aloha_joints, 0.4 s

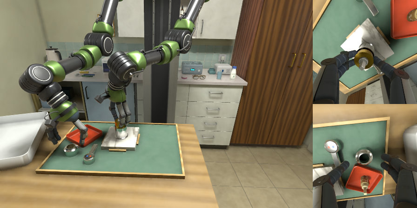R joints 17 28 57 35 -96 74, 609 -323 950, 0 -6 -100, 0 -100 6, 74, tips 0 -46 145, 12 45 147, -12 45 147. L joints -36 33 54 33 -93 80, 516 -156 980, 8 8 -99, -72 -69 -11, 33, tips 0 25 144, 12 -25 146, -12 -26 146. Torso joints 816. Base. Camera 1117 4 1343, -90 -2 -43, -3 100 2
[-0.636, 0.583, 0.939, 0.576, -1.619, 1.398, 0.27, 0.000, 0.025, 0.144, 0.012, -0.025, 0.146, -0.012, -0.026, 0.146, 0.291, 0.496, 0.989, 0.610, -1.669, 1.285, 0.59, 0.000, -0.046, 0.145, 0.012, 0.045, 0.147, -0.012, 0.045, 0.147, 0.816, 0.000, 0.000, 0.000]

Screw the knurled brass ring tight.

[-0.672, 0.752, 0.636, 0.270, -1.915, 0.490, 0.15, 0.000, -0.007, 0.129, 0.012, 0.000, 0.137, -0.012, 0.001, 0.136, 0.291, 0.499, 0.982, 0.610, -1.667, 1.284, 0.59, 0.000, -0.046, 0.145, 0.012, 0.046, 0.146, -0.012, 0.045, 0.147, 0.816, 0.000, 0.000, 0.000]
